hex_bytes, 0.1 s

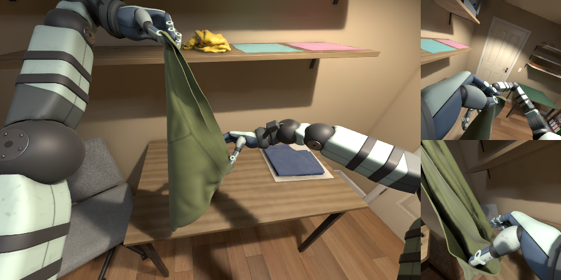R 29 319 339, -72 45 -53, -59 1 81, 79, tips 13 -7 104, 18 84 106, 3 85 106, -10 86 102. L -69 30 327, 57 34 -75, -80 1 -60, 0, tips 10 -32 105, 18 -41 105, 3 -42 106, -11 -38 102. Base. Head -5 38. Camera 1515, 0 62 79, 100 0 0

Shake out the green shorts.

7FA7FB800800800800039800800800800800800800800800800800800800800800800800800FFF800800800800800800800800800800800800800800800800800
